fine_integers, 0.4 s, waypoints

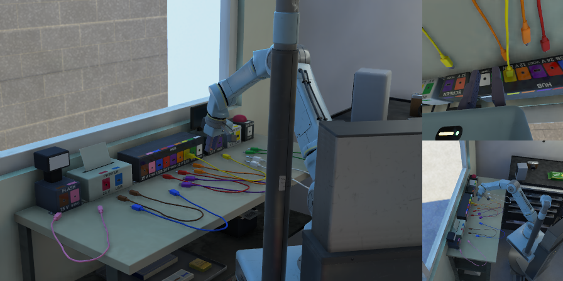R 651 203 69, 21 18 -96, -65 76 0, 22. Base. Camera -1134 526 651, 94 -17 -29, -18 -98 1
65148,20283,6877,-9944,27049,1374,2241,0,0,0

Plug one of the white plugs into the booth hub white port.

62446,4699,5709,-9139,27424,1281,2241,-5,3,1
